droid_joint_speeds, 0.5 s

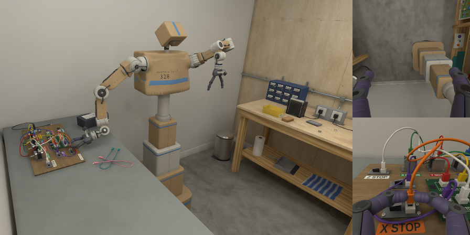R joints -7 59 -69 63 24 -79 -126, 73 -766 48, -6 -97 -23, -100 7 0, 6, tips 0 -12 129, 0 10 130. L joints 130 40 -104 124 -83 32 -99, 313 262 379, 0 0 -100, 0 -100 0, 126, tips 0 75 146, 0 -74 147. Torso joints 717. Base. Camera 1482 -1009 814, -73 57 -38, 59 80 6

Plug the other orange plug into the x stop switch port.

[0.01, -0.04, 0.00, -0.07, -0.02, 0.04, 0.01, 1.00, 0.000, 0.000, 0.000, 0.000, 0.000, 0.000, 0.00, 0.00, 0.00, 0.00, 0.00, 0.00, 0.00, 0.00, 0.000, 0.000, 0.000, 0.000, 0.000, 0.000, 0.000, 0.000, 0.000, 0.000]
